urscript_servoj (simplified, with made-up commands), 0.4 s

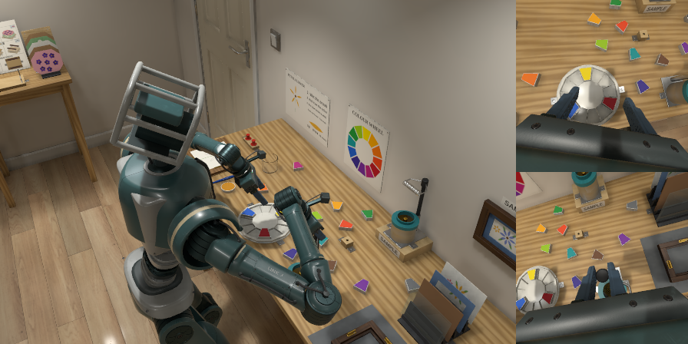R joints 59 54 -58 138 -129 99 74, 409 -196 226, 52 -2 -85, -5 -100 -1, 21. L joints 54 47 -67 137 -136 88 57, 388 117 170, 47 -19 -86, -38 -92 0, 80. Torso joints 436. Base. Camera -235 -1057 1265, 37 71 -60, 87 -48 -4
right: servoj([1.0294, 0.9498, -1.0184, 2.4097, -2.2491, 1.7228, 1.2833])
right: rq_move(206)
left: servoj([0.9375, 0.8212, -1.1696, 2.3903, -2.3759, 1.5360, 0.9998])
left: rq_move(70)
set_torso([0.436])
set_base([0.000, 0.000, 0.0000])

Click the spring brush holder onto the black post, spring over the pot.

right: servoj([1.0240, 0.9438, -1.0259, 2.3930, -2.2320, 1.7216, 1.2755])
right: rq_move(235)
left: servoj([0.9422, 0.8189, -1.1665, 2.3891, -2.3689, 1.5401, 0.9992])
set_torso([0.435])
